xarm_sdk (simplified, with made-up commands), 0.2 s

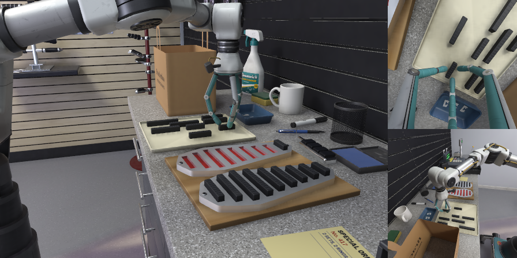R 656 54 27, 0 0 -100, -14 99 0, 30, tips 0 -22 200, 18 11 200, -18 11 199. Base. Camera 432 -833 323, 13 94 -33, 99 -14 -1
arm.set_servo_cartesian([655.9, 54.3, 27.0, 179.9, -0.1, -171.9])
arm.set_gripper_position(145)
arm.move_thumb(0.0, -21.7, 199.6)
arm.move_index(18.4, 10.7, 199.7)
arm.move_middle(-18.2, 10.7, 199.3)
base.move(0.0, 0.0, 0.0)

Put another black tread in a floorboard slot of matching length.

arm.set_servo_cartesian([655.1, 53.6, 20.9, 179.9, -0.1, -171.9])
arm.set_gripper_position(146)
arm.move_thumb(0.0, -21.5, 199.1)
arm.move_index(18.0, 11.0, 199.0)
arm.move_middle(-18.2, 10.5, 199.4)
